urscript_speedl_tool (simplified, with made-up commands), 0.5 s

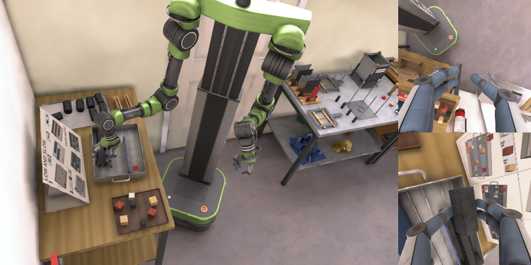R -284 1353 922, -39 90 -22, -91 -41 -6, 36, tips 0 -26 145, 12 26 146, -12 27 146. L 396 1221 836, 0 100 0, 56 0 -83, 21, tips 0 20 146, 12 -18 146, -12 -19 147. Base. Camera 1484, 12 76 64, 99 -16 0

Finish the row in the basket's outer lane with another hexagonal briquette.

right: speedl(in_tool([-0.005, -0.034, 0.068, 0.01, 0.03, -0.08]), a=5)
right: rq_move(212)
right: set_thumb([0.000, 0.000, 0.000])
right: set_index([0.000, 0.000, 0.000])
right: set_middle([0.000, 0.000, 0.000])
left: speedl(in_tool([0.000, 0.000, 0.000, 0.00, 0.00, 0.00]), a=5)
left: rq_move(213)
left: set_thumb([0.000, 0.000, 0.000])
left: set_index([0.000, 0.000, 0.000])
left: set_middle([0.000, 0.000, 0.000])
set_base([0.000, 0.000, 0.000])
